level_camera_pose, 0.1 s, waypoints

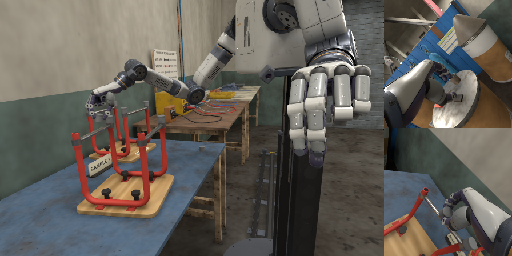R -352 158 855, -23 96 -15, -92 -26 -29, 20, tips 15 29 124, 24 64 125, 7 64 125, -10 43 56, -22 42 51. L 134 97 253, -19 82 -53, 51 55 66, 40, tips 15 -19 124, 23 -74 126, 6 -75 125, -10 -40 66, -21 -39 60. Base. Camera 1201, -1 25 97, 100 4 0
R412540464477596485408474471020t500500500i500500500m500500500r500500500l500500500 L534524313481582447551555566040t500500500i500500500m500500500r500500500l500500500 B500500500

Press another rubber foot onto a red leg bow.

R402532442497600498402496480005t501511497i499494498m500495498r501500500 L534524313480582447551555566041i500499500
